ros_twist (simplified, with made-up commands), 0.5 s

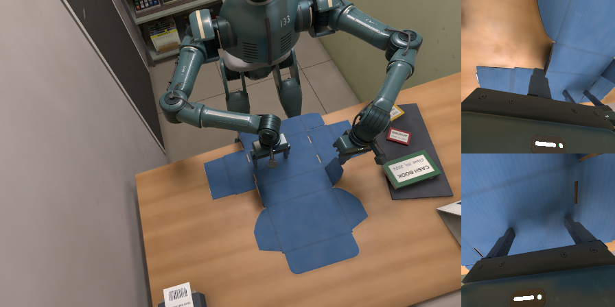R 476 -79 15, 0 0 -100, 8 -100 0, 100. L 562 133 66, 2 -25 -97, 10 -96 26, 0. Base. Camera 960 -185 971, -49 -3 -87, 18 98 -13

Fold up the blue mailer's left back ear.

right_twist: {linear: {x: 0.000, y: 0.000, z: 0.000}, angular: {x: 0.00, y: 0.00, z: 0.00}}
right_gripper: {position: 0.100}
left_twist: {linear: {x: 0.013, y: -0.126, z: -0.058}, angular: {x: 0.00, y: 0.00, z: 0.00}}
left_gripper: {position: 0.000}
cmd_vel: {linear: {x: 0.000, y: 0.000}, angular: {z: 0.000}}
